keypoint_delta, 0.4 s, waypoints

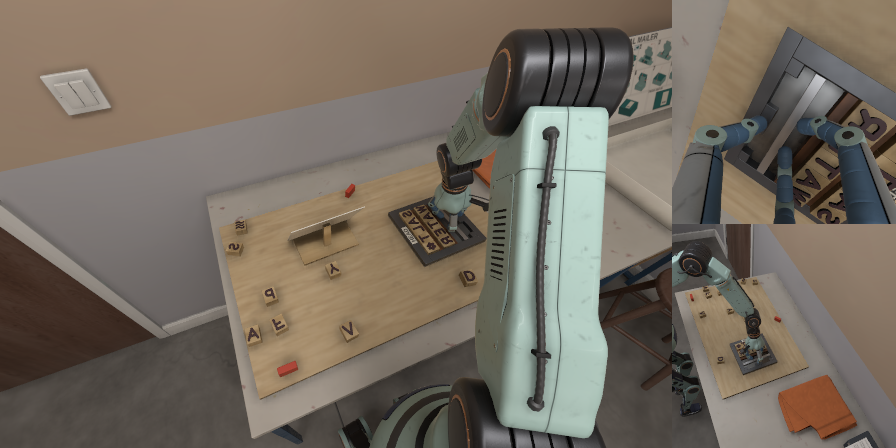R 323 672 547, 24 97 11, -88 26 -39, 38, tips 0 -31 147, 22 13 146, -21 13 146. Base. Camera 711, 0 79 62, 100 0 0

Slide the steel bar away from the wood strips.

R510501505500499500508498504t500504500i500500500m499500500 B500500500
